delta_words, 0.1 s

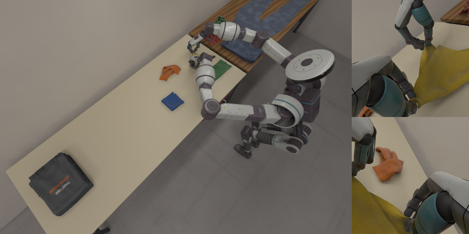R 194 1270 1298, 0 100 0, -99 0 -13, 1, tips 22 48 152, 30 70 154, 6 69 153. L 197 1275 1111, -2 100 2, 59 3 -81, 1, tips 22 -49 151, 29 -71 154, 6 -70 153. Base. Camera 2178, 2 90 43, 100 -2 0

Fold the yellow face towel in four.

R right 2 up 31 away 12 cw 6 tipleft 1 close 1t500506498i500494498m500498499 L left 7 up 29 away 10 cw 7 close 1t500494498i500506498m500500500 B500500500
